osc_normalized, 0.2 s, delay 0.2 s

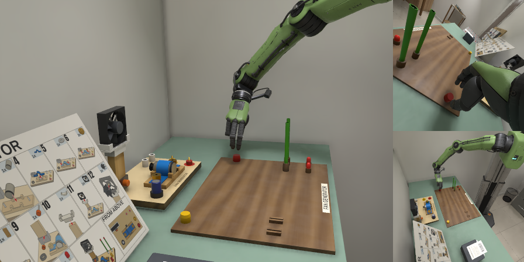R 119 -642 70, 10 -7 -99, 88 47 6, 41, tips 15 19 124, 24 75 126, 6 75 125, -10 40 66. Base. Camera 1007 75 428, -67 -69 -27, -71 71 -3

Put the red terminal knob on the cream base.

[0.006, 0.003, -0.081, -0.074, -0.003, -0.029, 0.15, 0.000, 0.000, 0.000, 0.000, 0.000, 0.000, 0.000, 0.000, 0.000, 0.000, 0.000, 0.000, 0.000, 0.000, 0.000]
